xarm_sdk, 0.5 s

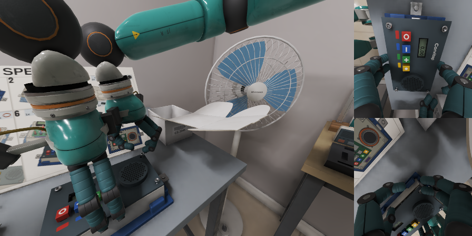R 424 -185 61, -6 -15 -99, -80 -58 14, 27, tips 0 -22 129, 12 21 130, -12 23 131. L 370 -86 61, 2 -6 -100, 98 -18 3, 97, tips 0 59 145, 12 -55 147, -12 -55 147. Base. Head -46 22. Camera 173 -67 254, 64 -67 -37, -72 -69 0
right.set_servo_cartesian([424.0, -185.1, 60.6, 172.2, -5.2, -53.1])
right.set_gripper_position(183)
right.move_thumb(0.0, -22.3, 129.4)
right.move_index(11.5, 21.1, 130.2)
right.move_middle(-11.5, 22.8, 131.0)
left.set_servo_cartesian([369.6, -86.0, 60.7, 178.3, 3.2, 79.6])
left.set_gripper_position(655)
left.move_thumb(0.0, 58.8, 145.3)
left.move_index(11.5, -55.4, 146.6)
left.move_middle(-11.5, -55.5, 146.9)
base.move(0.0, 0.0, 0.0)
head.move(-46.1, 21.9)

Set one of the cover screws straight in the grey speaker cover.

right.set_servo_cartesian([422.7, -182.6, 59.5, 172.2, -5.0, -53.2])
right.set_gripper_position(175)
right.move_thumb(0.0, -21.8, 128.6)
right.move_index(11.5, 21.1, 130.1)
right.move_middle(-11.5, 19.8, 130.0)
left.set_servo_cartesian([369.9, -86.2, 61.9, 178.1, 3.4, 79.5])
left.set_gripper_position(554)
left.move_thumb(0.0, 13.8, 139.6)
left.move_index(11.5, -18.4, 144.3)
left.move_middle(-11.5, -23.0, 144.9)
base.move(-0.2, 0.1, 0.0)
